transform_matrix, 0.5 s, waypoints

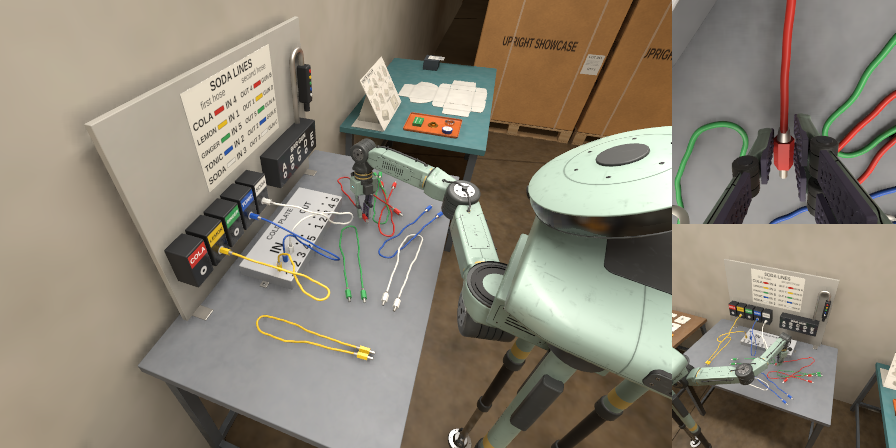R 734 -344 47, -10 9 -99, -56 -83 -2, 17. Base. Camera 248 582 915, 41 -62 -66, -84 -54 -1
matrix: 0.821 -0.563 -0.097 0.734 -0.556 -0.826 0.092 -0.344 -0.132 -0.021 -0.991 0.047; gripper: 0.017
base: 0.000 0.000 0.000

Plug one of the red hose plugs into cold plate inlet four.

matrix: 0.858 -0.295 0.421 0.752 -0.371 -0.922 0.111 -0.315 0.356 -0.251 -0.900 0.131; gripper: 0.000
